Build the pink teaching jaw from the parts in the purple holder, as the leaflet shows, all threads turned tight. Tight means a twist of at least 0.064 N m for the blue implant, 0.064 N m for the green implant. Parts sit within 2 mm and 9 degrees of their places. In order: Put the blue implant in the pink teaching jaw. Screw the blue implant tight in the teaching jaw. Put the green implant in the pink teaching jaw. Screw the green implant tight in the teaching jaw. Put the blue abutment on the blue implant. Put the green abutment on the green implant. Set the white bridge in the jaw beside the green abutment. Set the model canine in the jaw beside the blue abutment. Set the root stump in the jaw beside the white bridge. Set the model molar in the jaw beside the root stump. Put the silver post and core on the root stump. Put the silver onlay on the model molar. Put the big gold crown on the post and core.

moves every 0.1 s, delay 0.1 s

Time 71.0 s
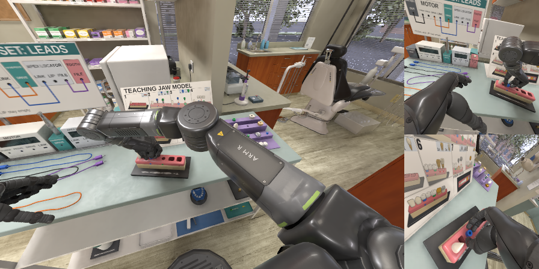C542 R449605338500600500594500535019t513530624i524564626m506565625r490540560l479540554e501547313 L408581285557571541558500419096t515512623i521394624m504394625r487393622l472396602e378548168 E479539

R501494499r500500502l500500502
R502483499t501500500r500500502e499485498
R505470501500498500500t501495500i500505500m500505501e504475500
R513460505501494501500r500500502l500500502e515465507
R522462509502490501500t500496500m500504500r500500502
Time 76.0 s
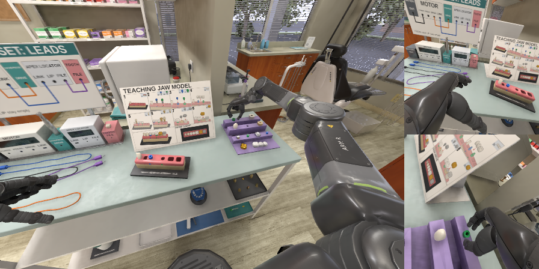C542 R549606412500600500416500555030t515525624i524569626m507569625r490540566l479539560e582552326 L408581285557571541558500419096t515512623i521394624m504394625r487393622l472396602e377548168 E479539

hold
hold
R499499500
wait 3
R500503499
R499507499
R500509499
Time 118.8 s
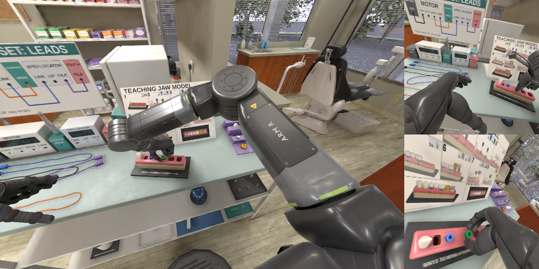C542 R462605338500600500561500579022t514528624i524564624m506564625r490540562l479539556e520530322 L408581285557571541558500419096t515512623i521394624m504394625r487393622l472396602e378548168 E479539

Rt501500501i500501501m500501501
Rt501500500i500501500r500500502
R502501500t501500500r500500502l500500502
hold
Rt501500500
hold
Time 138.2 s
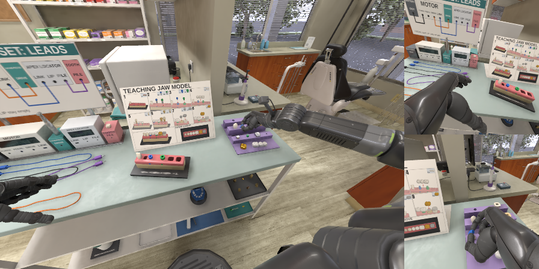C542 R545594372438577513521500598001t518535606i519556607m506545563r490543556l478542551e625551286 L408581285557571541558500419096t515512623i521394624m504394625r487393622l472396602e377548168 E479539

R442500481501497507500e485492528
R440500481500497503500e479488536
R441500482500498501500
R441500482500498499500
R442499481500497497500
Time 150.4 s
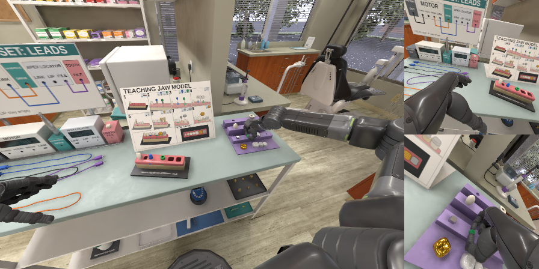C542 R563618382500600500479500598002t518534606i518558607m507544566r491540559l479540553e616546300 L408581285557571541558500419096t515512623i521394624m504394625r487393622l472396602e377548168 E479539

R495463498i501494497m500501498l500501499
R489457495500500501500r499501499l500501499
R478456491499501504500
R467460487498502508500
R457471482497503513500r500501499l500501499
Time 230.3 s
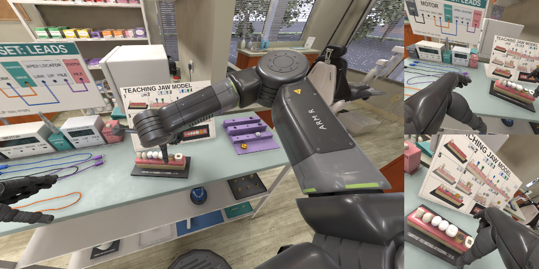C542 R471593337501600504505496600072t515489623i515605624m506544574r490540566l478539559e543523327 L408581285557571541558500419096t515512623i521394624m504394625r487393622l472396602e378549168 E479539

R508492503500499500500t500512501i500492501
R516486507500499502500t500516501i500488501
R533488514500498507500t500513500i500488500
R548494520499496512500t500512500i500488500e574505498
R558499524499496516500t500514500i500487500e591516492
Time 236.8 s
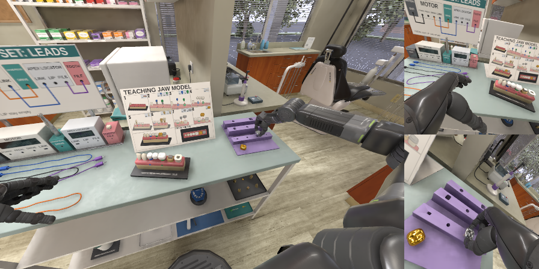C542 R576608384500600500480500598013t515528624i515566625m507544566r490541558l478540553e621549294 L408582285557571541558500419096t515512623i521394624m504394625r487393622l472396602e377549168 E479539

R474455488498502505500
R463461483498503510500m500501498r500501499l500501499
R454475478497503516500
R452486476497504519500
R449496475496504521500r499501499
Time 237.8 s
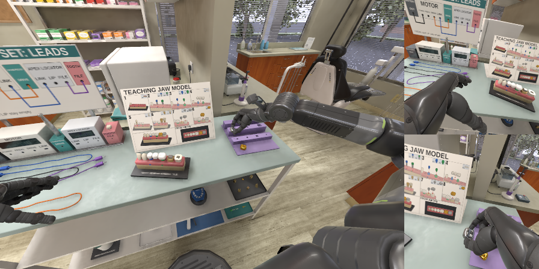C542 R534591364453588496491500600013t515528624i515566625m507545563r489542556l478542551e622548292 L408582285557571541558500419096t515512623i521394624m504394625r487393622l472396602e377549168 E479539

R442499474500504496500
R442498475500505487500
R441498474500505482500e440466555
R443498475500504480500e426461552
R442498474500504478500e412459547
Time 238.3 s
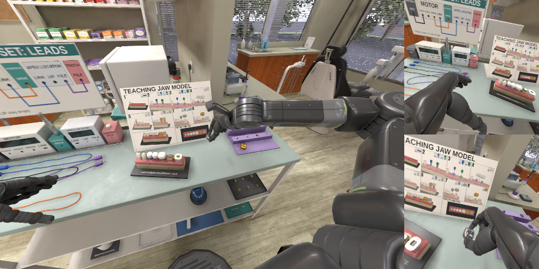C542 R508590351465594499499501600013t515528624i515566625m507545563r489542556l478542551e606538310 L408581285557571541558500419096t515512623i521394624m504394625r487393622l472396602e377548168 E479539

R443499475500504478500e403464537
R445499475500504480500e403472525
R448501476499503483500e411480514
R460507481499503489500e431490506
R473514486e453501503
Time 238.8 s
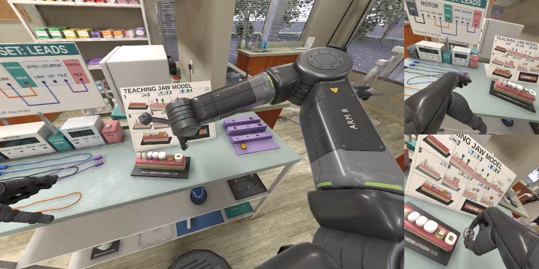C542 R483590339497600500505500600013t515528624i515566625m507545563r489542556l478542551e563522326 L408581285557571541558500419096t515512623i521394624m504394625r487393622l472396602e378548168 E479539

R487519493500501499500
R496520498500500500500
R500514500
R500506500
hold
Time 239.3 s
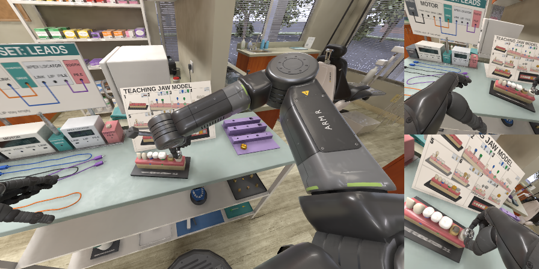C542 R477598336500600500506500600013t515528624i515566625m507545563r489542556l478542551e550524327 L408581285557571541558500419096t515512623i521394624m504394625r487393622l472396602e378548168 E479539

hold
hold
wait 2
R503499501
hold
hold
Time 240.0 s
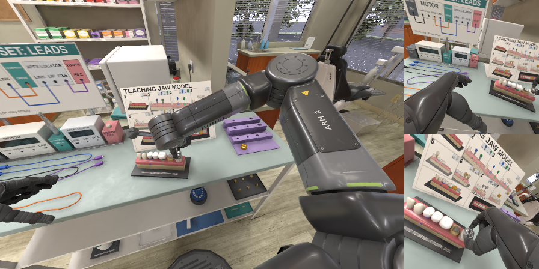C542 R478598337500600500506500600013t515528624i515566625m507545563r489542556l478542551e550525328 L408581285557571541558500419096t515512623i521394624m504394625r487393622l472396602e378548168 E479539

hold
R501501500500501500500
R501502501500502500500
R501503501
R501504501
R501505501
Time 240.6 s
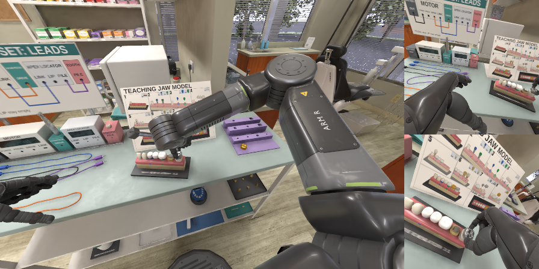C542 R478599337500600500508500600013t515528624i515566625m507545563r489542556l478542551e550525328 L408581285557571541558500419096t515512623i521394624m504394625r487393622l472396602e378548168 E479539

R502505500
R502504500
R501504500
hold
hold
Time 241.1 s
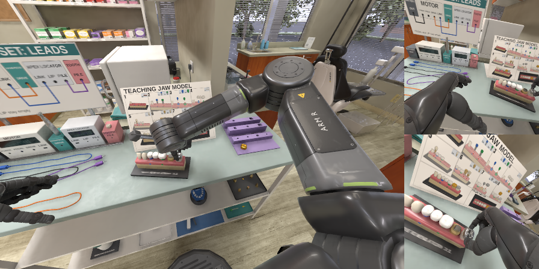C542 R478601337500600500508500600013t515528624i515566625m507545563r489542556l478542551e549527328 L408581285557571541558500419096t515512623i521394624m504394625r487393622l472396602e378548168 E479539

R501500500
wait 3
Rt501508498i501492498
Rt500503499i500497499
Rt500499500i500501500
Rt500499500i500501500
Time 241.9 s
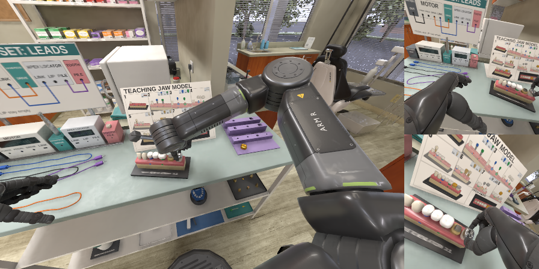C542 R478602337500600500508500600014t515527624i515566625m507545563r489542556l478542551e549527328 L408581285557571541558500419096t515512623i521394624m504394625r487393622l472396602e378548168 E479539

Rt500498500i500502500
Rt500497500i500502500
Rt500496500i500504500
Ri500503500m500499503r500499502l500499501
Rm500499507r501497503l500500503
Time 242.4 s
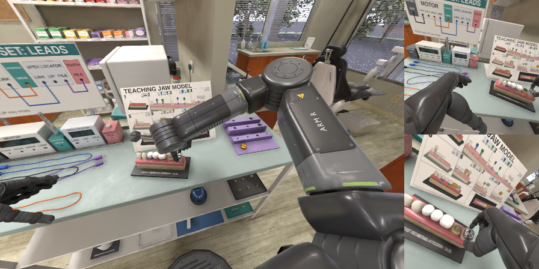C542 R478602337500600500508500600020t515523624i515570625m507545563r489542556l478542551e549527328 L408581285557571541558500419096t515512623i521394624m504394625r487393622l472396602e378548168 E479539

Ri500501500m500498507r500498506l500499504
R501497501t500499500m500499507r500499504l501497504
R501487501m500500505r500500503l501498505
R504476501500501500500t500498500i500502500r500500502
R516471505501504503500r500500502e521483494
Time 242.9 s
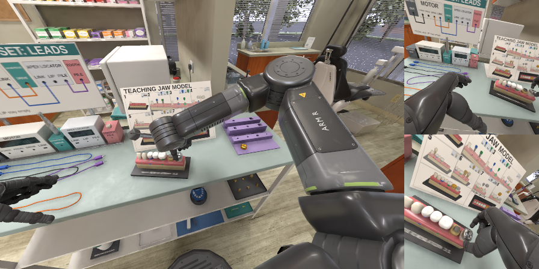C542 R478599337500600500508500600021t515522624i515572625m507543572r490540562l478539557e550526328 L408581285557571541558500419096t515512623i521394624m504394625r487393622l472396602e378548168 E479539

R529472510501506507500i500501500m500500501r500500502l501500502
R538482513501508512500r500500502
R541491514502508516500r500500502
R541499513503509518500r500500502
R541501513504509519500
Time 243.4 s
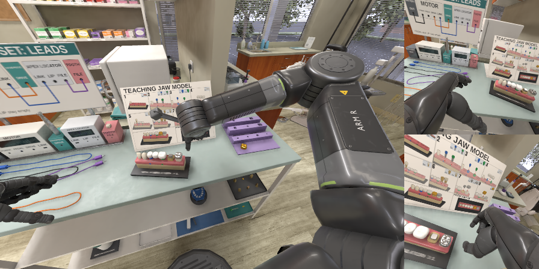C542 R492589342483598503519500598024t515520624i515573625m507543574r490540565l479539560e569523325 L408581285557571541558500419096t515512623i521394624m504394625r487393622l472396602e378548168 E479539

R540501513505509518500e560520481
R540501513505509518500e558522476
R543501515506509517500e558523470
R546501516505510514500
R549501517502511505500
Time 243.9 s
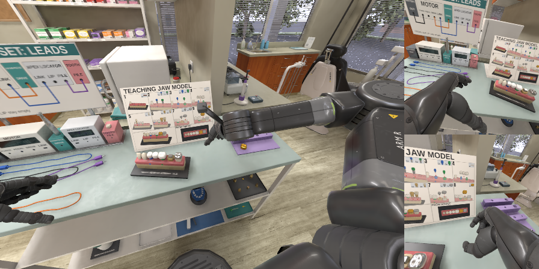C542 R511590349456588516534500594024t515520624i515573625m507543574r490540566l479539560e598534316 L408581285557571541558500419096t515512623i521394624m504394625r487393622l472396602e378548168 E479539

R547499518498512496500
R542498518494511488500
R537498518492510484500
R534499516490509483500e496489502
R534501516490508483500e493489504
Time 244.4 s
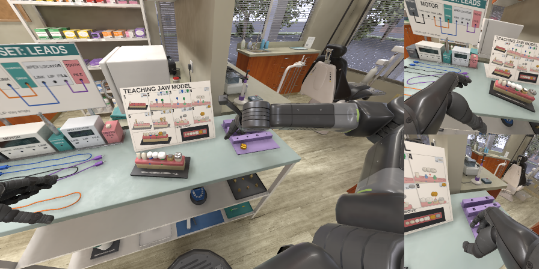C542 R532590357470594517550500587024t515520624i515573625m507543574r490540566l479539560e610538306 L408581285557571541558500419096t515512623i521394624m504394625r487393622l472396602e377548168 E479539

R532503515490508485500
R529506513491507486500
R523508511492506489500
R520511510494505491500
R518515509495505493500
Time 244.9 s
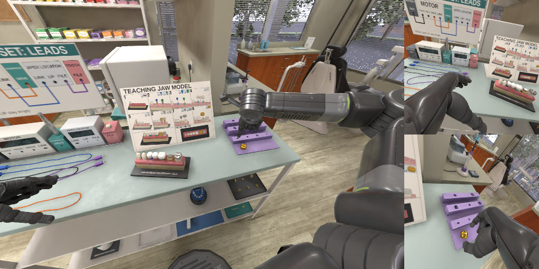C542 R547593363493600505560501580024t515520624i515573625m507543574r490540566l479539560e607535308 L408581285557571541558500419096t515512623i521394624m504394625r487393622l472396602e377548168 E479539

R517519508496505495500
R515523507498504497500
R512525505499503498500
R509528503e499506502
R505528502e498506503
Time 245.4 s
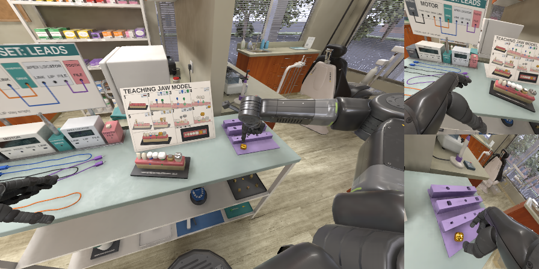C542 R554603366500600500565500576024t515520624i515573625m507543574r490540566l479539560e606538310 L408581285557571541558500419096t515512623i521394624m504394625r487393622l472396602e377548168 E479539

R502526502e498505503
R501522501
R500514500
R500505500
hold
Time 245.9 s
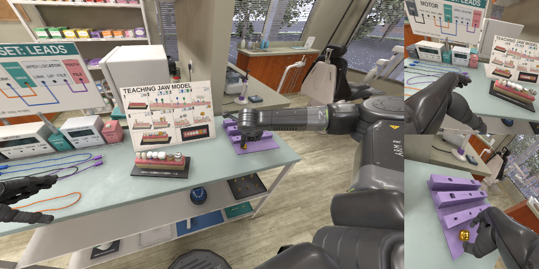C542 R555613366500600500565500576024t515520624i515573625m507543574r490540566l479539560e605540311 L408581285557571541558500419096t515512623i521394624m504394625r487393622l472396602e377548168 E479539

hold
hold
hold
R499499500
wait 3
R499506501
R499512501500499500500
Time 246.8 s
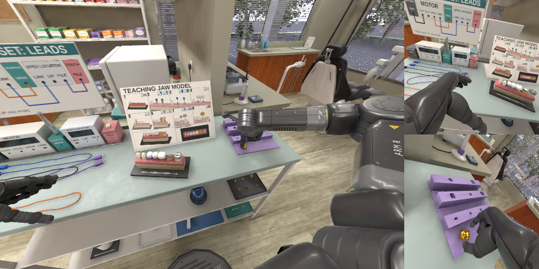C542 R555613366500600500565500576024t515520624i515573625m507543574r490540566l479539560e605540311 L408581285557571541558500419096t515512623i521394624m504394625r487393622l472396602e377548168 E479539

R500516501
R500514500
hold
R500503500
hold
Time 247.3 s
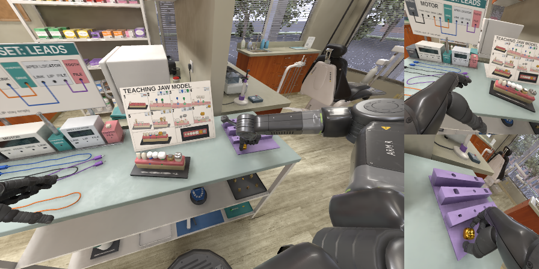C542 R555619366500600500565500576024t515520624i515573625m507543574r490540566l479539560e604542313 L408581285557571541558500419096t515512623i521394624m504394625r487393622l472396602e377548168 E479539

Rt500502500i500498500
Rt500504500i500496500
R500500500
Rt500504500i500495500
Rt500503500i500495500
Rt500503500
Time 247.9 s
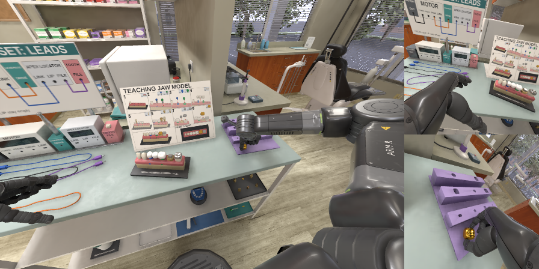C542 R555619366500600500565500576017t515525624i515570625m507543574r490540566l479539560e604542313 L408581285557571541558500419096t515512623i521394624m504394625r487393622l472396602e377548168 E479539

Rt500503500i500495500
hold
Rt501508498i502491497m500500498r500501498l500500498
Rt501513497i502486496m500500497r500500497l500500497
Rm500500497l501500497
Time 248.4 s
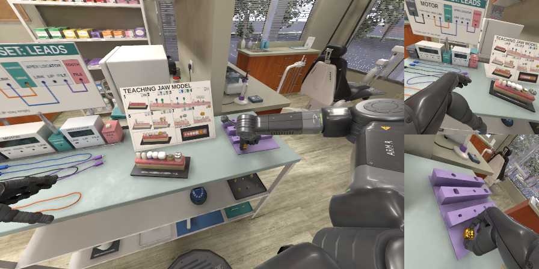C542 R555619366500600500565500576015t515526624i515567625m507543573r490540565l479539559e604542313 L408581285557571541558500419096t515512623i521394624m504394625r487393622l472396602e377548168 E479539

Rt501514497i502487497m500500497r500500497l501500497
Rm500500497r500500497
Rm500500497l500500498
Rm500500497r500500497l500500498
hold
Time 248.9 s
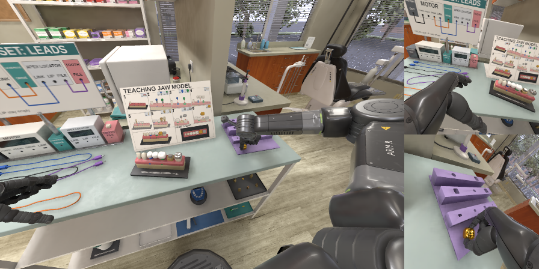C542 R555619366500600500565500576014t515527624i516567625m507543568r490540561l479539555e604542313 L408581285557571541558500419096t515512623i521394624m504394625r487393622l472396602e377548168 E479539

R500494501i501486496m500500497r500501497l500501498
R500482501
R498468500
R495458498t501513496m500501498r500501498l500501498e503485495
R488453495501499501500e501483496
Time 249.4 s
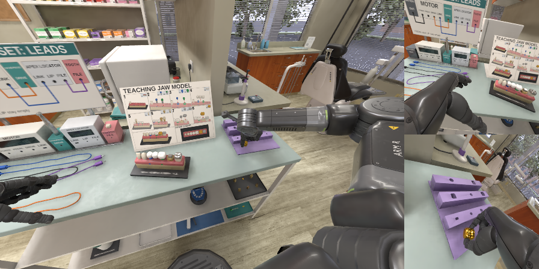C542 R554611366500600500565500576014t515527624i515567625m507543565r490541558l479540553e605541311 L408581285557571541558500419096t515512623i521394624m504394625r487393622l472396602e377548168 E479539

R479452493503498504500e499483497
R469459489506497508500m500501499r499502499l500501499e499488498
R462468486509497512500e499492499
R459481483511496515500e499497500
R458491483512496516500e499500502
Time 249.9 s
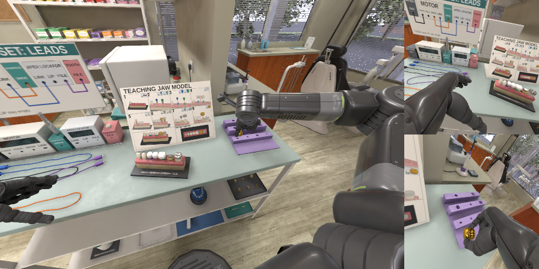C542 R541592362488599509562500579015t515527624i515567625m507545563r490543556l478542551e605534310 L408581285557571541558500419096t515512623i521394624m504394625r487393622l472396602e377548168 E479539

R458496483512496517500e494503505
R458500483512496517500e491505508
R455501483511496516500e484503513
R451500482508496512500e473497520
R447500482503495505500e456489526
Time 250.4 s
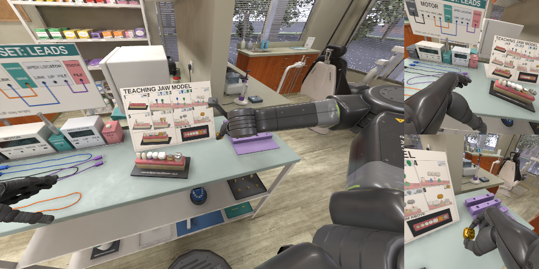C542 R519590354461588527556500583015t515527624i515567625m507545563r490543556l478542550e601535313 L408581285557571541558500419096t515512623i521394624m504394625r487393622l472396602e377548168 E479539

R446499483496495495500
R447498485492496487500
R449498486490496484500
R452498487489496483500
R454499487489496482500e429485507
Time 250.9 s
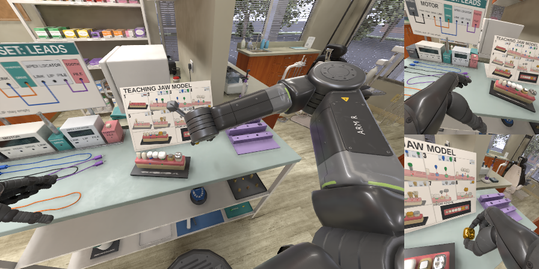C542 R494590345472595516550500586015t515527624i515567625m507545563r490543556l478542550e574528325 L408581285557571541558500419096t515512623i521394624m504394625r487393622l472396602e378548168 E479539

R455499486490496482500
R454499486491496483500
R459503487493496487500
R469510490496497492500
R481516494t499513497
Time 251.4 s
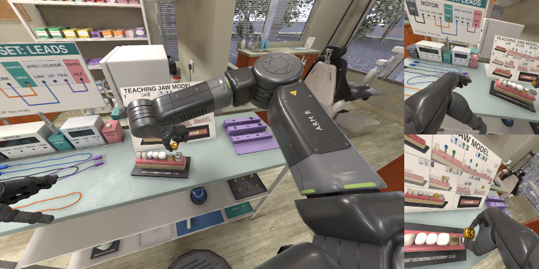C542 R474591338498600501545500589015t516527624i515567625m507545563r490543556l478542550e541524327 L408581285557571541558500419096t515512623i521394624m504394625r487393622l472396602e378548168 E479539

R492520497
R499516500
R501509500
hold
hold
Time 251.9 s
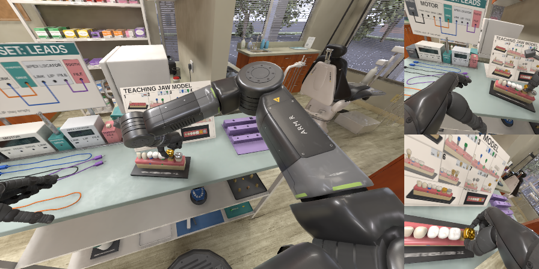C542 R470598337500600500544500590015t514527624i515567625m507545563r490543556l478542550e534529327 L408581285557571541558500419096t515512623i521394624m504394625r487393622l472396602e378548168 E479539

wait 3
R502499500
hold
Rt501514497
hold
hold
R501500501499498500500e500496499
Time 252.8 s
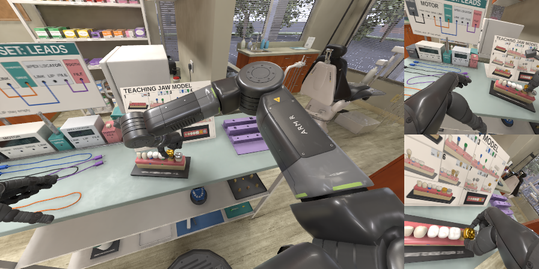C542 R470598337499600500544500590015t514527624i515567625m507545563r490543556l478542550e534529327 L408581285557571541558500419096t515512623i521394624m504394625r487393622l472396602e378548168 E479539

R501502502499496500500e502498500
R501504502
R501506501
R501506500
R501506500
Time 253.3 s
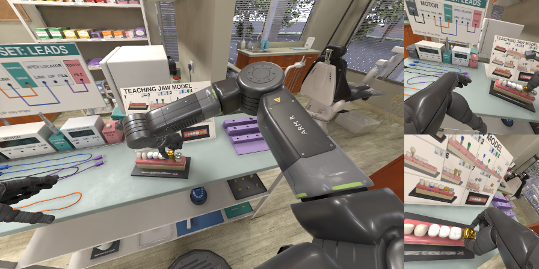C542 R470600337500600499541501591015t514527624i515567625m507545563r490543556l478542550e535529327 L408581285557571541558500419096t515512623i521394624m504394625r487393622l472396602e378548168 E479539

R501506500
R501506500
hold
Rt502514496
hold
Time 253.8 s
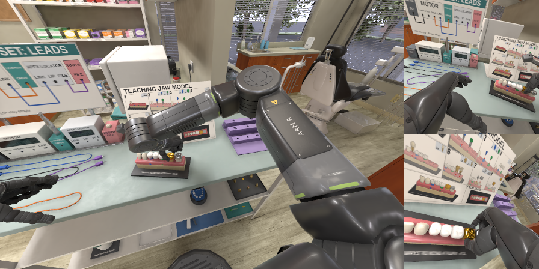C542 R470603337500600499541501591014t514527624i515567625m507545563r490543556l478542550e534531327 L408581285557571541558500419096t515512623i521394624m504394625r487393622l472396602e378548168 E479539

hold
Rt500507499i501493499
Rt499500500i500499500
Rt499499500i500501500
R501500500t499498500i500501500
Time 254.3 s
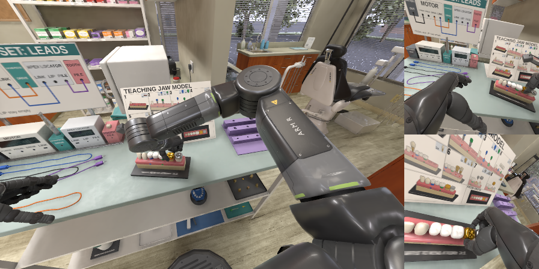C542 R470603337499600499541501591017t515526624i515568626m507545563r490543556l478542550e534531327 L408581285557571541558500419096t515512623i521394624m504394625r487393622l472396602e378548168 E479539

Rt500498500i500502500
Rt500497500i500503500
hold
Rt500497500m500499504r500499502l500499501
Rt500499500m500499506r500498506l501498505
Rt501499500r500499505l500498504
R501493500m499500506r500499503l501499506
R501482500m499500505r500498504
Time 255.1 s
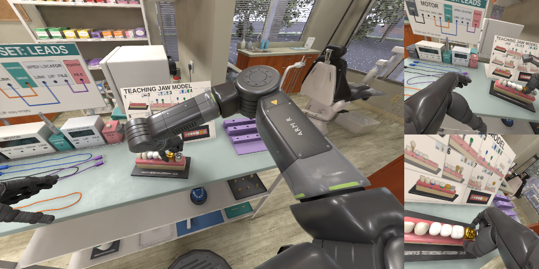C542 R470603337500600499541501591022t514522624i515572625m507544568r490541560l478540554e534531327 L408581285557571541558500419096t515512623i521394624m504394625r487393622l472396602e378548168 E479539

R504469501501500502500t500495500i500505500m500500502l501500504
R508460502502501505500t500490500i500510500m500500502l500500502e516477496
R515462503505502509500t500488500i500511500m500500502r500500502
R523474504507504513500l500500501
R528486505508504517500
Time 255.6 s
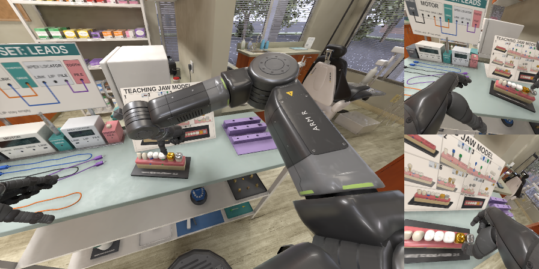C542 R472589338494600503542500591034t515514624i515581626m506544573r490539564l478539559e541523326 L408581285558571541558500419096t515512623i521394624m504394625r487393622l472396602e378548168 E479539

R529491506509504518500m500500501r500501501
R528492506509505518500
R528492505509505518500
R528492505510505518500e544505495
R528492505510504517500
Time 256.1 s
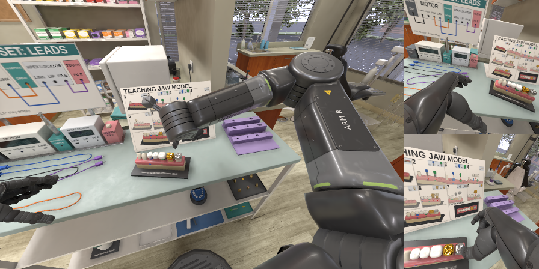C542 R484584341466592519549500587040t515509624i515584626m506544574r490540566l478539560e563524327 L408581285557571541558500419096t515512623i521394624m504394625r487393622l472396602e378548168 E479539

R527492505510504516500
R526493505510504516500
R522495505509504514500
R517496504507503511500
R511497502504502506500
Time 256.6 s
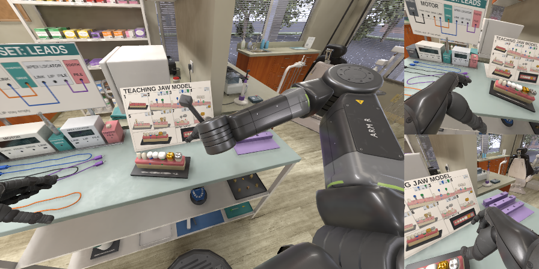C542 R495579344445575536554500584040t515509624i515584626m506544574r490540566l478539560e582529323 L408581285557571541558500419096t515512623i521394624m504394625r487393622l472396602e377548168 E479539

R505499501
hold
hold
hold
hold
